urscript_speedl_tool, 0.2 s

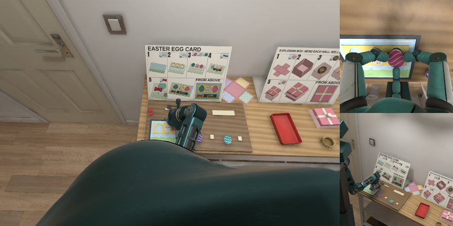R 38 784 326, 0 100 0, 85 0 -52, 34, tips 0 -27 137, 22 13 137, -21 12 137. Base. Camera 811, 0 88 47, 100 0 0

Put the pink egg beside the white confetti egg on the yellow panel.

speedl(in_tool([0.000, 0.000, 0.006, 0.00, 0.00, 0.00]), a=5)
rq_move(222)
set_thumb([0.000, 0.000, 0.000])
set_index([0.000, 0.000, 0.000])
set_middle([0.000, 0.000, 0.000])
set_base([0.000, 0.000, 0.00])
